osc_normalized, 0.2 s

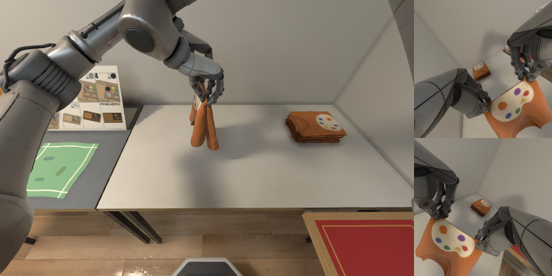R 552 3 302, 15 -3 -99, 24 -97 7, 0, tips 17 40 135, 27 54 136, 7 59 136, -11 52 132. L 677 22 301, -14 -8 -99, -7 100 -7, 0, tips 17 -40 135, 26 -55 136, 6 -58 135, -11 -52 131. Base. Head 0 46. Camera 137 1 560, 69 0 -72, 0 -100 0

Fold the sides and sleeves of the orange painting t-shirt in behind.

[0.107, -0.030, -0.005, -0.039, -0.020, 0.164, 1.00, 0.000, 0.000, 0.000, 0.000, 0.000, 0.000, 0.000, 0.000, 0.000, 0.000, 0.000, 0.000, 0.082, 0.050, -0.011, -0.037, -0.006, 0.159, 1.00, 0.000, 0.000, 0.000, 0.000, 0.000, 0.000, 0.000, 0.000, 0.000, 0.000, 0.000, 0.000, 0.000, 0.000, 0.000, 0.000, 0.000]
